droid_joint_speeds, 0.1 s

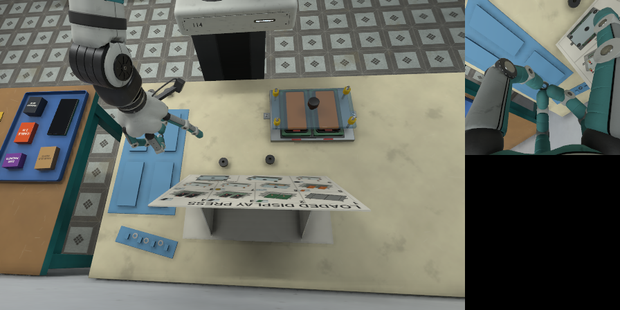R joints 17 17 121 -1 42 -2, 484 -130 208, 0 -1 -100, 97 -26 0, 10, tips 0 -13 133, 94 -30 143, 8 11 132, -7 11 132, -93 -31 143. Torso joints 780. Base. Camera 760 110 739, -39 -10 -92, -3 99 -10

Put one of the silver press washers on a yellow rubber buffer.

[-0.35, -0.31, 0.56, 0.00, -0.25, 0.35, 1.00, 0.000, 0.000, 0.000, 0.000, 0.000, 0.000, 0.000, 0.000, 0.000, 0.000, 0.000, 0.000, 0.000, 0.000, 0.000, 0.000, 0.000, 0.000, 0.00]
